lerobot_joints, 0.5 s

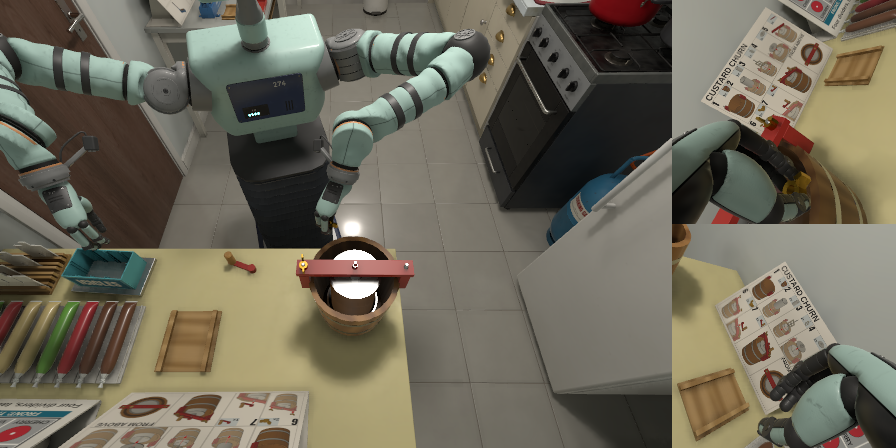R joints 45 118 -24 119 122 -62 39, 442 -368 1093, 0 1 -100, 99 17 0, 17, tips 13 25 104, 18 54 105, 4 54 105. L joints 111 64 -90 119 93 -58 64, 480 65 1011, -1 1 -100, -77 64 1, 11, tips 13 -25 104, 18 -47 105, 3 -49 105. Torso joints 213. Base. Camera 856 -7 1608, -52 12 -84, 26 97 -2
{"right_j1.pos": 45.0, "right_j2.pos": 118.3, "right_j3.pos": -24.5, "right_j4.pos": 119.3, "right_j5.pos": 122.5, "right_j6.pos": -62.1, "right_j7.pos": 39.3, "right_grip.pos": 21, "right_thumb_x.pos": 12.5, "right_thumb_y.pos": 24.6, "right_thumb_z.pos": 104.4, "right_index_x.pos": 17.5, "right_index_y.pos": 54.1, "right_index_z.pos": 105.4, "right_middle_x.pos": 3.5, "right_middle_y.pos": 53.7, "right_middle_z.pos": 105.1, "left_j1.pos": 110.5, "left_j2.pos": 64.0, "left_j3.pos": -90.1, "left_j4.pos": 119.3, "left_j5.pos": 93.4, "left_j6.pos": -57.5, "left_j7.pos": 63.8, "left_grip.pos": 13, "left_thumb_x.pos": 12.7, "left_thumb_y.pos": -24.8, "left_thumb_z.pos": 104.2, "left_index_x.pos": 17.8, "left_index_y.pos": -46.8, "left_index_z.pos": 104.9, "left_middle_x.pos": 3.3, "left_middle_y.pos": -49.2, "left_middle_z.pos": 105.1, "t1.pos": 212.8, "forward.pos": 0.0, "left.pos": 0.0, "turn_left.pos": 0.0}

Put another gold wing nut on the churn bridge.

{"right_j1.pos": 45.0, "right_j2.pos": 118.4, "right_j3.pos": -24.5, "right_j4.pos": 119.4, "right_j5.pos": 122.5, "right_j6.pos": -62.0, "right_j7.pos": 39.3, "right_grip.pos": 21, "right_thumb_x.pos": 12.9, "right_thumb_y.pos": 25.0, "right_thumb_z.pos": 104.5, "right_index_x.pos": 17.5, "right_index_y.pos": 53.6, "right_index_z.pos": 105.5, "right_middle_x.pos": 3.4, "right_middle_y.pos": 53.1, "right_middle_z.pos": 104.9, "left_j1.pos": 103.6, "left_j2.pos": 66.5, "left_j3.pos": -79.9, "left_j4.pos": 89.3, "left_j5.pos": 130.1, "left_j6.pos": -65.4, "left_j7.pos": 5.6, "left_grip.pos": 0, "left_thumb_x.pos": 13.6, "left_thumb_y.pos": -31.4, "left_thumb_z.pos": 102.5, "left_index_x.pos": 17.4, "left_index_y.pos": -42.1, "left_index_z.pos": 103.1, "left_middle_x.pos": 3.5, "left_middle_y.pos": -47.9, "left_middle_z.pos": 104.6, "t1.pos": 212.7, "forward.pos": -0.1, "left.pos": 0.0, "turn_left.pos": 0.0}
